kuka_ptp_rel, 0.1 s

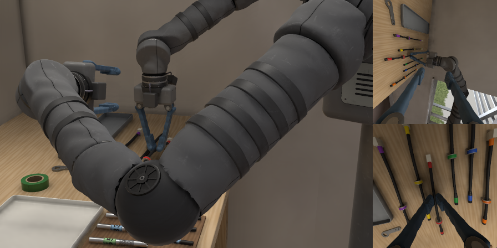R joints 96 2 -130 65 -82 67 104, 599 -10 818, -1 1 -100, -94 -34 1, 6. L joints 20 55 -17 105 138 -64 46, 539 208 1026, 33 -91 -24, 8 -22 97, 58. Camera -199 946 1295, 56 -76 -32, -81 -59 -1

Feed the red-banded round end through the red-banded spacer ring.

R: PTP_REL {A1 -0.69, A2 -1.66, A3 -0.13, A4 -1.12, A5 -3.20, A6 2.52, A7 1.09}
R: GRIP(0.4)
